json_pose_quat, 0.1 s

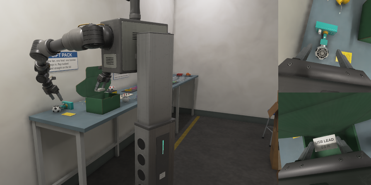R 528 -38 180, 47 18 -87, 36 -93 0, 74. L 688 243 108, 18 -47 -86, -93 -36 0, 80. Base. Camera -870 781 457, 74 -65 -20, -66 -75 0
{"right": {"position": [0.528, -0.038, 0.180], "rotation": [0.046, -0.950, -0.175, -0.254], "gripper": 0.074}, "left": {"position": [0.688, 0.243, 0.108], "rotation": [0.149, 0.797, -0.544, 0.214], "gripper": 0.080}, "base": [0.000, 0.000, 0.000]}

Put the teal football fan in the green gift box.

{"right": {"position": [0.528, -0.039, 0.180], "gripper": 0.071}, "left": {"position": [0.690, 0.240, 0.102], "rotation": [0.146, 0.799, -0.543, 0.214]}}
